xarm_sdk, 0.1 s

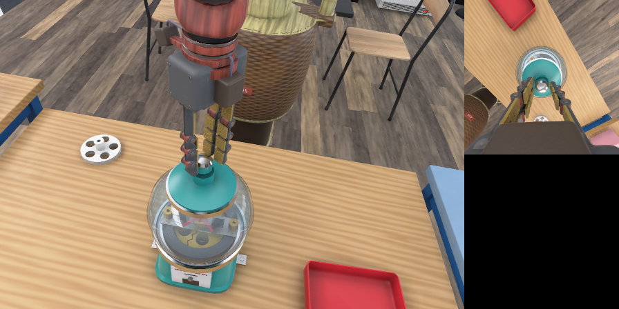R 715 35 1043, 1 0 -100, 89 -46 1, 38. Base. Camera 1051 134 1422, -68 -11 -73, -26 96 9
arm.set_servo_cartesian([715.0, 35.2, 1043.3, 179.4, -0.3, 62.9])
arm.set_gripper_position(245)
base.move(0.0, 0.0, 0.0)

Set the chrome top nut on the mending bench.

arm.set_servo_cartesian([715.5, 35.1, 1042.9, 179.8, -0.6, 37.9])
arm.set_gripper_position(129)
base.move(0.0, -0.2, 0.0)
